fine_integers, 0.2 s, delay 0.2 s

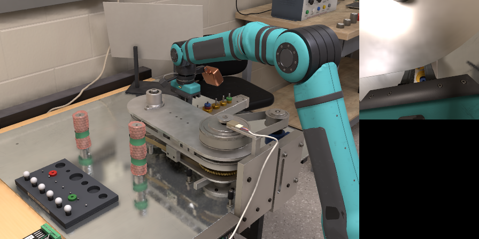R 280 -784 78, 0 0 -100, 43 -90 0, 23. Base. Camera 638 534 730, -22 -87 -45, -97 25 0
28023,-78369,7802,-30621,-6980,-7,2271,0,0,0

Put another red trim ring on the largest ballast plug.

28039,-78306,7506,-30600,-6974,5,3271,5,9,3
